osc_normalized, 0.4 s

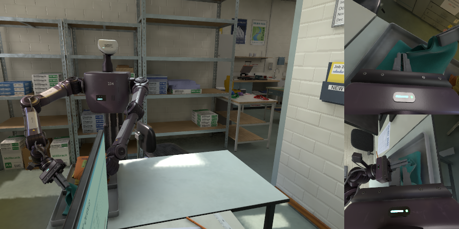R 676 -82 102, 46 71 -54, 14 -65 -75, 6. L 713 -19 35, 33 -64 -70, -81 -56 14, 4. Base. Camera 1583 332 662, -97 7 -24, 7 100 2

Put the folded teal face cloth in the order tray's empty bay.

[0.000, 0.000, 0.000, 0.000, 0.000, 0.000, 0.89, -0.027, -0.015, 0.005, 0.000, 0.000, 0.000, 0.90, 0.000, 0.000, 0.000]
